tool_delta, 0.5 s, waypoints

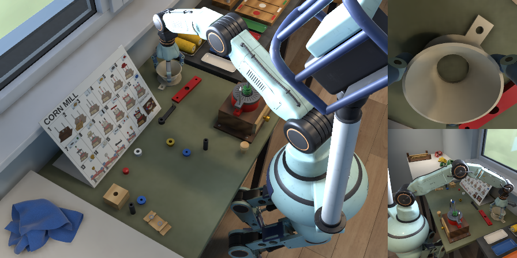R -101 1146 1228, -1 100 0, 90 1 -44, 93, tips 0 -57 147, 46 26 147, -46 26 147. Base. Camera 1190, 0 78 62, 100 0 0

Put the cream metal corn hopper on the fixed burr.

R500500500500500500481t500511500i485491498m515491498 B500500500
